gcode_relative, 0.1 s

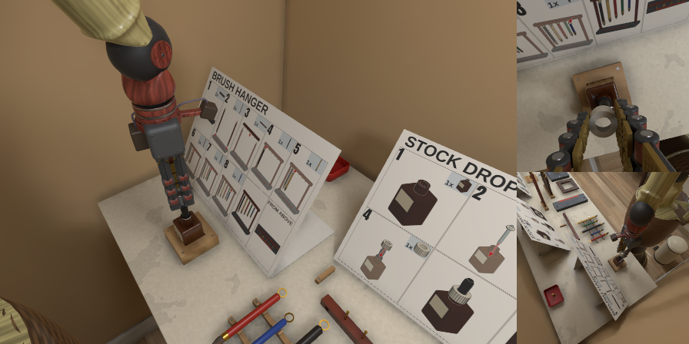R 416 223 161, -1 1 -100, -12 -99 0, 27. Base. Camera 345 -218 598, 36 64 -68, 86 -51 -2

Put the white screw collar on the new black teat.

G91 G1 X0.1 Y0.4 Z-3.5 A0.0 B0.0 C0.0 S0.0
